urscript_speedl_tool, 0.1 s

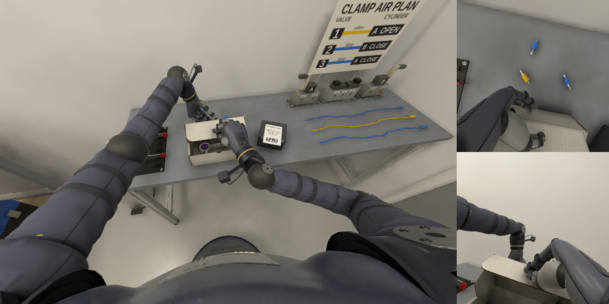R -40 386 366, -56 53 63, -6 -79 61, 0, tips 15 45 124, 24 49 125, 6 51 125, -10 41 62, -21 40 56. L -78 481 532, 73 63 -28, 48 -75 -44, 44, tips 15 -17 124, 24 -76 125, 7 -76 126, -10 -41 66, -21 -39 59. Camera 1435, 0 81 58, 100 0 0

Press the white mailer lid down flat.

speedl(in_tool([0.000, 0.000, 0.000, 0.00, 0.00, 0.00]), a=5) # right
rq_move(255) # right
set_thumb([0.000, 0.000, 0.000]) # right
set_index([0.000, 0.000, 0.000]) # right
set_middle([0.000, 0.000, 0.000]) # right
set_ring([0.000, 0.000, 0.000]) # right
set_little([0.000, 0.000, 0.000]) # right
speedl(in_tool([0.003, 0.003, 0.025, -0.06, -0.08, 0.00]), a=5) # left
rq_move(139) # left
set_thumb([0.000, 0.000, 0.000]) # left
set_index([0.000, 0.000, 0.000]) # left
set_middle([0.000, 0.000, 0.000]) # left
set_ring([0.000, 0.000, 0.000]) # left
set_little([0.000, 0.000, 0.000]) # left
